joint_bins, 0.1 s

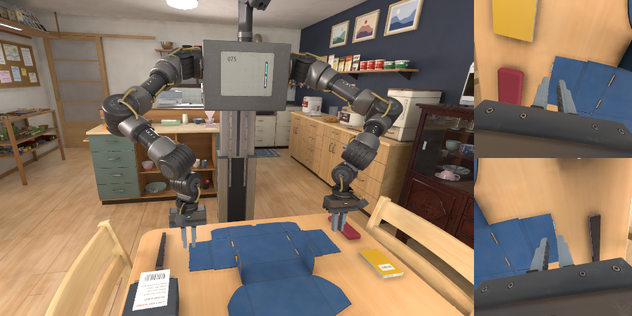R joints 62 30 -101 84 -60 -24 137, 480 -235 786, 5 1 -100, 5 -100 0, 16. L joints 59 39 -99 90 -59 -26 139, 454 293 787, 6 0 -100, 5 -100 0, 16. Torso joints 861. Base. Camera 1139 -186 1290, -94 14 -31, 14 99 2

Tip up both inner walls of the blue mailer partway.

122 126 124 117 138 130 120 37 122 124 125 114 135 133 119 37 128 128 128 128
